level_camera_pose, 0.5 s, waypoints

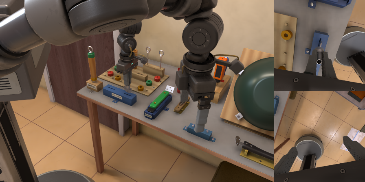R 136 401 492, 0 100 0, 14 0 -99, 110. L -46 659 1034, 0 100 0, -55 0 -83, 12. Base. Camera 771, 0 57 82, 100 0 0
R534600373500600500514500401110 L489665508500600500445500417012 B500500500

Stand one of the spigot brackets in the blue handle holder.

L489672509500600500445500417007
